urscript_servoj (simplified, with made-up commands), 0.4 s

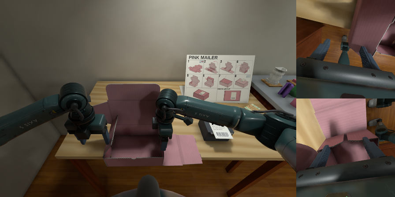R joints 65 24 -79 98 -112 93 -19, 426 -59 93, -1 0 -100, -100 -1 1, 86. L joints 54 49 -59 122 -108 103 -116, 376 194 150, 1 -1 -100, 0 -100 1, 78. Torso joints 437. Base. Head 0 40. Camera 113 0 574, 77 0 -64, 0 -100 0
right: servoj([1.1353, 0.4241, -1.3858, 1.7182, -1.9551, 1.6229, -0.3322])
right: rq_move(56)
left: servoj([0.9453, 0.8544, -1.0305, 2.1246, -1.8927, 1.7982, -2.0221])
left: rq_move(75)
set_torso([0.437])
set_base([0.000, 0.000, 0.0000])
set_head([0.0009, 0.7008])

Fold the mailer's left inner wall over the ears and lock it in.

right: servoj([1.1236, 0.4253, -1.3960, 1.7138, -1.9617, 1.6125, -0.3370])
right: rq_move(55)
left: servoj([0.9114, 0.7559, -1.1037, 2.0769, -1.9897, 1.7652, -1.9781])
left: rq_move(74)
set_torso([0.436])
set_base([0.000, 0.000, 0.0002])
set_head([0.0021, 0.7007])
